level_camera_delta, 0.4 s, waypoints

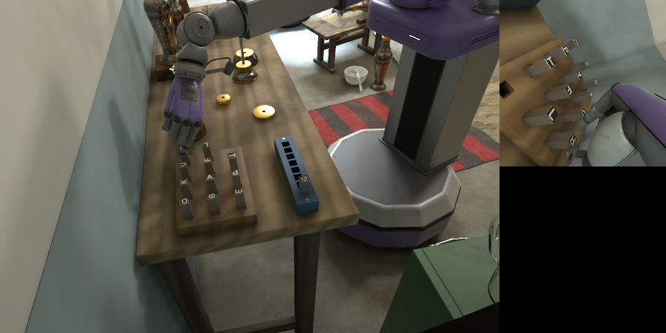R -187 474 589, -41 91 -7, 16 -1 -99, 12, tips 16 26 122, 15 69 123, 6 36 87, -9 31 79, -18 32 70. Base. Camera 564, -6 69 72, 100 9 0

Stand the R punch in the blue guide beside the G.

R496503502500500502499t499502500i500497499m500500500r500500499l500500500 B500500500
